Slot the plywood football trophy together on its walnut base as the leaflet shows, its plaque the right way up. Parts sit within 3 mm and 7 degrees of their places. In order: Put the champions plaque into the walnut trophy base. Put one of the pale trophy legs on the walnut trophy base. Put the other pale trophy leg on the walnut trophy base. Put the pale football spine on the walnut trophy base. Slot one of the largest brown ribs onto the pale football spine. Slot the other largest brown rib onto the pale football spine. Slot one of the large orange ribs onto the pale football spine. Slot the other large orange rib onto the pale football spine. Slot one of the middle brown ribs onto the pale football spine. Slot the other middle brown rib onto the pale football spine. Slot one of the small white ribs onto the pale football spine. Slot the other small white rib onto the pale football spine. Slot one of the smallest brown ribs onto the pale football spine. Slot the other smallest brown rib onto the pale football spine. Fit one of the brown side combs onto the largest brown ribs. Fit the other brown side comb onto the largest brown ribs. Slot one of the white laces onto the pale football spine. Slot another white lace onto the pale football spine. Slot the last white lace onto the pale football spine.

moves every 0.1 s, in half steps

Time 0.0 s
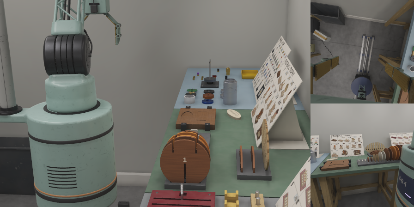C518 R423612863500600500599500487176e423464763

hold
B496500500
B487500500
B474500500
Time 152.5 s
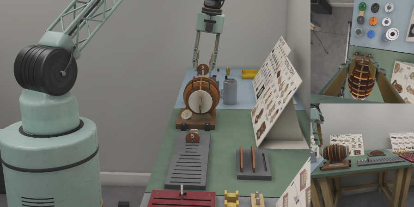C518 R550628789485599501598515487053e498489706

R500518500
R500508500
hold
hold
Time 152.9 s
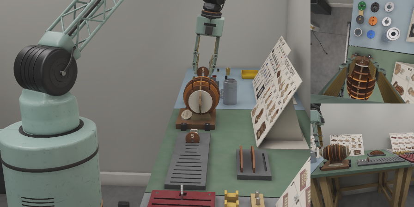C518 R550630789486599502598514487053e498490706

R500508500499500502500
R500514500498500501500
R502520501498500501500
R500522500
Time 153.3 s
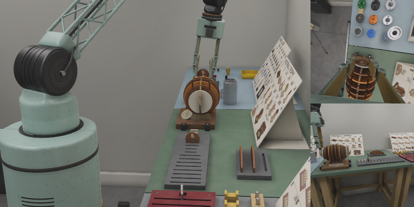C518 R550634789485599500598515486053e499492707

R500526500
R498532499
R500536500
R500536500
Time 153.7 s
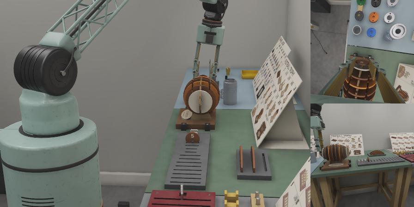C518 R550641789484599500598515486053e501496709

R500536500
R500534500
R500530500
R501520498
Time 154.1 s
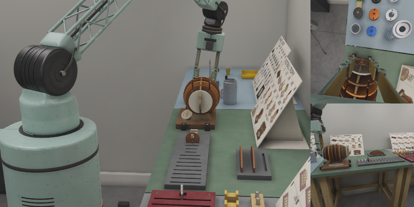C518 R550648789485599500598515486053e502499711

R501510498
R500502500
R500500500500500500500
hold
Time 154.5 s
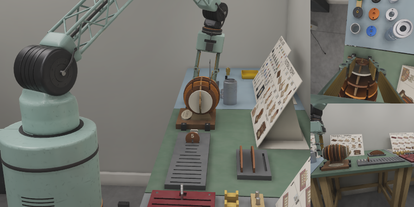C518 R550649789485599501598515486053e502500711

R500500500500500500513
hold
hold
hold
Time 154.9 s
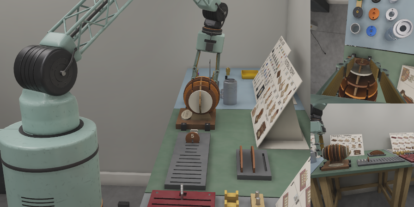C518 R550649789485599501598515486066e502500711

R500498500
R502488501
R504476499
R506454500
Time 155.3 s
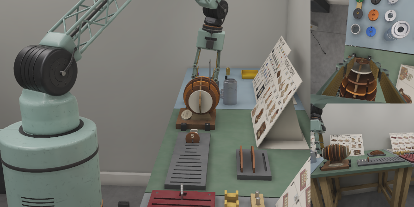C518 R551645789485599501598515486066e502498710

R507434498
R508412492
R506402485
R500406467
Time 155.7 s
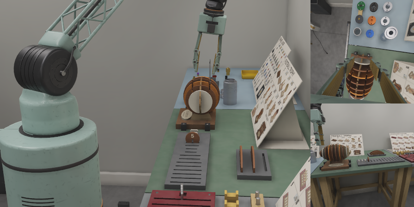C518 R552625786485599502598515486066e499489704

R493420447
R489446423
R485472407
R481496400
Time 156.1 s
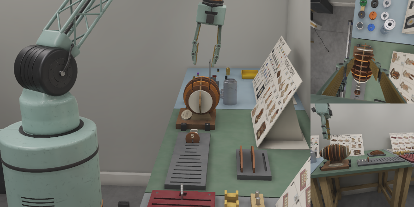C518 R549615769486599503598515486066e495473692

R481512398
R481522398
R481524398
R482524396
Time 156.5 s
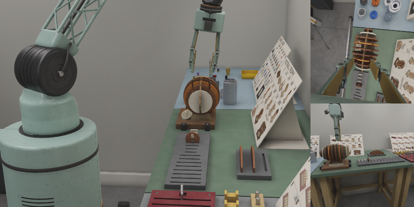C518 R545620746485599503598515486066e493463680

R482524396
R481524398
R481524400498500499500
R481524398
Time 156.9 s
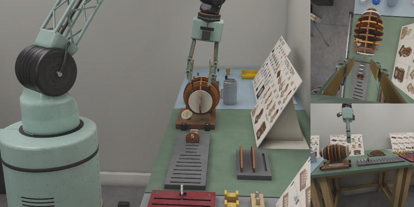C518 R540626724486599504598515486066e492456669

R480524396
R481526400496498501500
R482532402
R483542407
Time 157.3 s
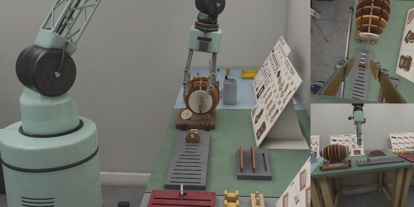C518 R536632702486599504598515487066e493452659

R483556413
R486572426
R488586441496500499500
R490596460
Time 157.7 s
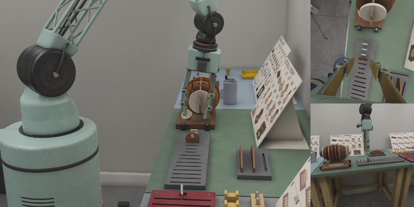C518 R533649687485599503598515487066e502457657

R490596475
R489590487
R490574497
R492550500
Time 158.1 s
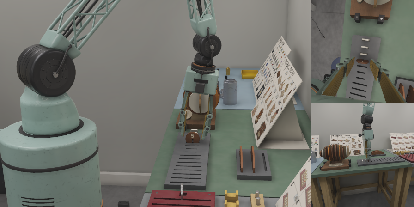C518 R531667685485599502598515487066e514469664

R496530499
R498514499
hold
hold
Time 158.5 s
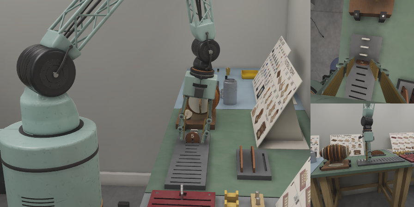C518 R530670684486599502598514487066e516473666

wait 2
R500500500500500500460
R500500500500500500460
R500500500500500500460
R500500500500500500460
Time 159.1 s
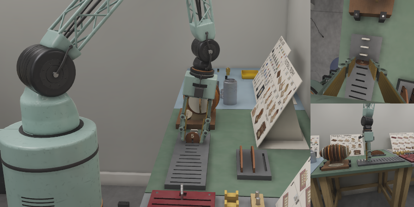C518 R530670684486599502598514487054e516472666

R500500500500500500460
R500500500500500500490
R500498500500500500490
R500488500500500500490
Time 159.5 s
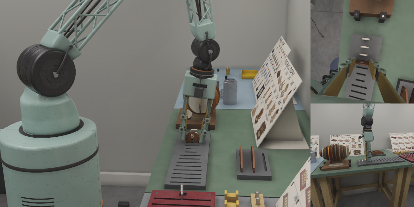C518 R530670684486599502598514487053e516472666

R500476500
R500454500
R500436500
R501416504
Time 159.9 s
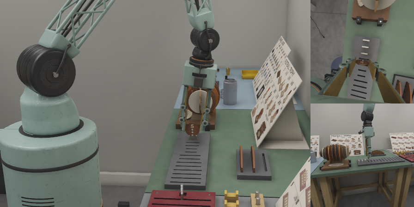C518 R530658684487599502598514487053e510465662

R503404513
R506400526
R509406537
R515416555
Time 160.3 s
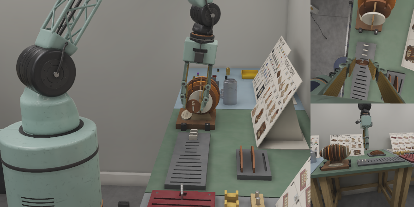C518 R532637691487599502598513487053e496452655

R517426569
R520440582
R522452590
R524462597
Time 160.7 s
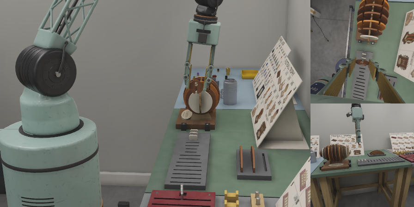C518 R537624709486599500598514487053e489450659

R523472595
R522486584
R518504567
R511530546
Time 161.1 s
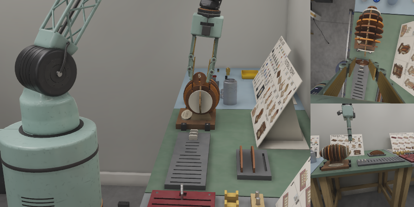C518 R541622725485599500598514487053e491454668

R506550526
R503544511
R501530504
R498514499
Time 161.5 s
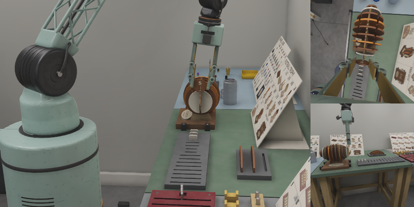C518 R542630727486599502598515487053e495459672

R500506500
hold
hold
R500510500498500499500
R498516499499500498500
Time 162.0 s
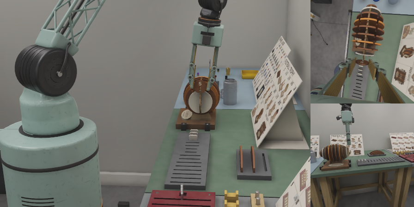C518 R542631727486599501598514487053e495460672

R498520501
R500520500
R502526501
R500532500
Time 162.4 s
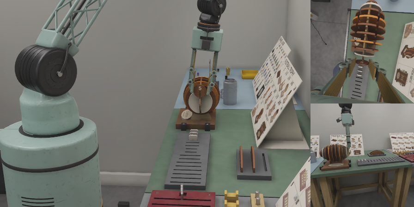C518 R542636727487599501598513487053e496462675

R498534499
R500536500
R500536500
R500536500
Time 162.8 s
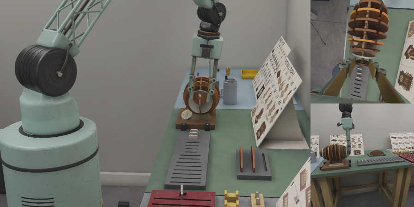C518 R541644727486599501598513487053e500466678

R500530500
R500522500
R500508500
R500502500
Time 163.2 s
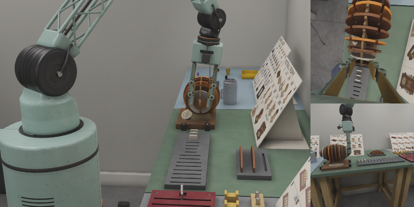C518 R541648727487599501598513487053e502469679

hold
hold
R500500500
R500500500500500500513
hold
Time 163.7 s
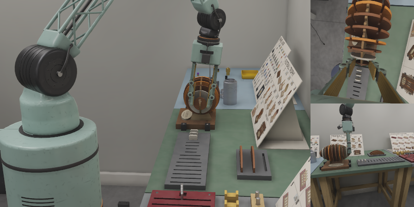C518 R541648727487599501598513487053e502469679

hold
hold
hold
hold
R500494500
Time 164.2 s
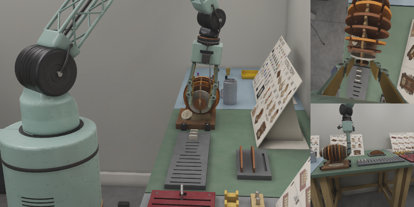C518 R541648727487599501598513487066e502469679

R502484501
R504464499
R509444498
R510424492
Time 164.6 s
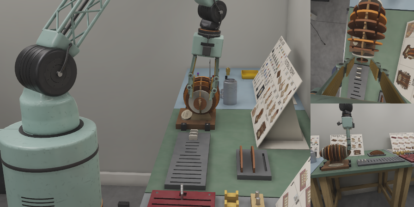C518 R543639727487599502598513487066e499465676

R515414481
R518424461498500499500
R526448441
R532478426498500499460
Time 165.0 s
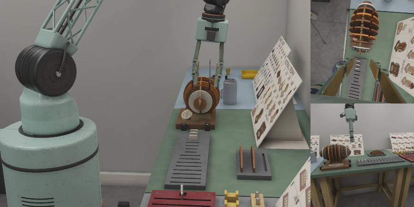C518 R547624717489599502598512487066e494455666

R536504410499500498460
R537520404497500495460
R538526402497500495460
R538530402497500495500
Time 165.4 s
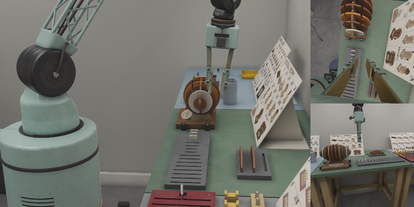C518 R555628697491600502599509486026e499453655

R536530402
R536528402495500495500
R538528402
R537528404495500495500
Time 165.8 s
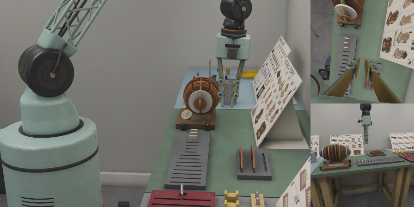C518 R563635675493600502599507486021e506454645

R539528405496500493500
R537528404
R538528402496498493500
R539530405
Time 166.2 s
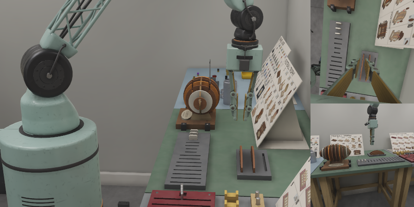C518 R572641654497600502599504487021e513456634

R537530406495500495500
R534542416495500495500
R525556434497500495500
R514568460497500495500
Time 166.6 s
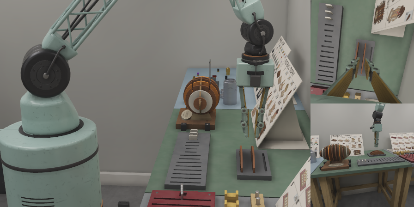C518 R578651637498600502599502487021e523462624

R507574481
R501566496
R502544501
R500522500
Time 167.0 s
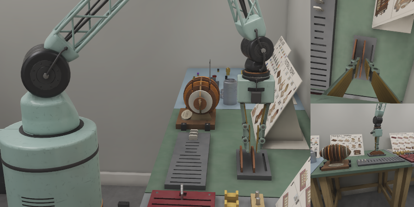C518 R579663636499600500599501487021e531470625

hold
hold
hold
hold
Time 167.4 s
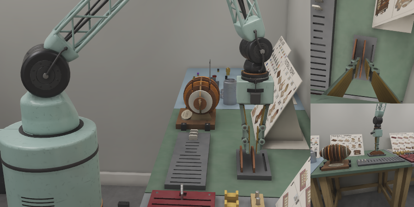C518 R579663636500600500599500487021e532471626

hold
R500500500500500500479
hold
hold
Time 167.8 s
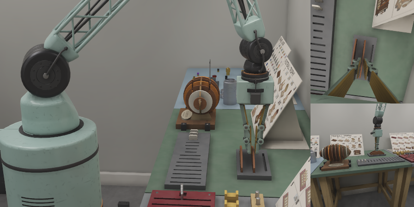C518 R579663636500600500599500487006e532471626

hold
hold
hold
R500494500
R499484502
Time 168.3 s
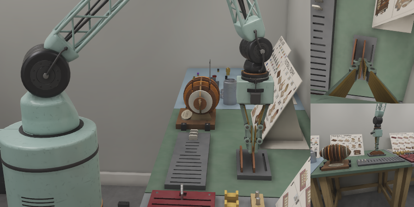C518 R579663636500600500599500487005e531471626

R499466504
R498446506
R495428519
R491418541
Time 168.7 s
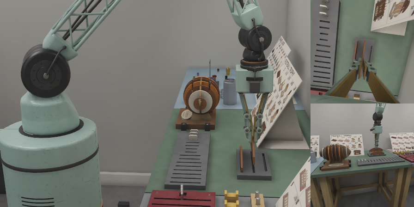C518 R578652638501600500599499487005e524463625

R487426565
R483440582
R482454592
R481460596
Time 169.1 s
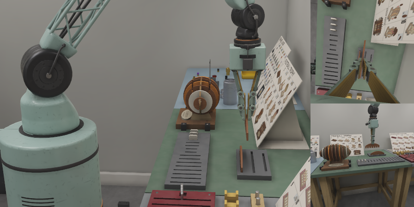C518 R575638655501600499599499487005e512455634

R481462596
R481464596
R479464598
R479462598
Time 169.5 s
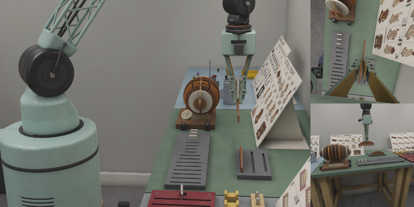C518 R571629676501600499599499487005e504453644

R479462596
R481462596
R481462598
R481462598
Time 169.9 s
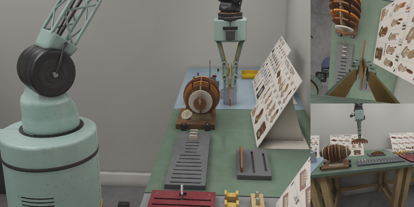C518 R566621697500600499599499487005e497451653

R481462596
R481464596
R481464598
R481462598
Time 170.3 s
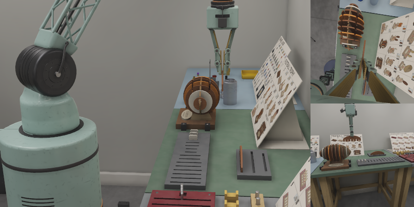C518 R562612719501600499599499487005e491452662

R479462596
R479464596
R481466596
R482470594
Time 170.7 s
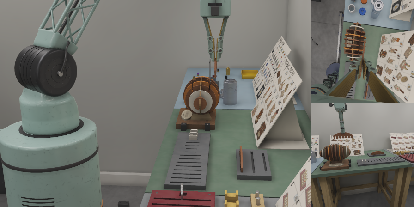C518 R557604740500600499599499487005e487454671

R482486584
R486510569
R491536549
R497556528
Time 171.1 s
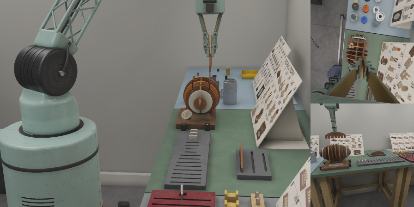C518 R554605755500600498599500487005e487460680

R498558514
R501544504
R501522498
hold
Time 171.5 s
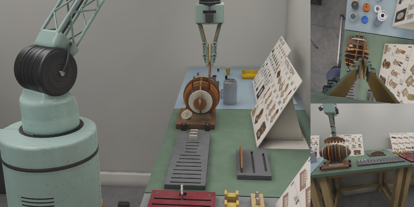C518 R554614757500600500599500487005e489463684

hold
R500500500
hold
hold
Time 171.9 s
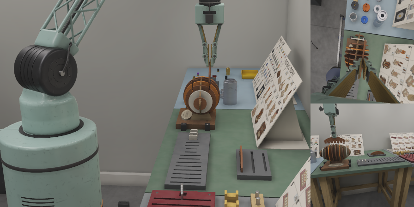C518 R554614757500600500599500487005e489463683

hold
R500508500498500499500
R500516500498502499500
R500520500
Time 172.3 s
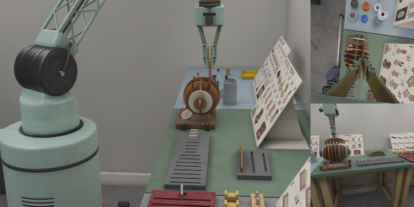C518 R554617757500600499599500486005e490464684

R501520498
R500524500
R500532500
R500534500
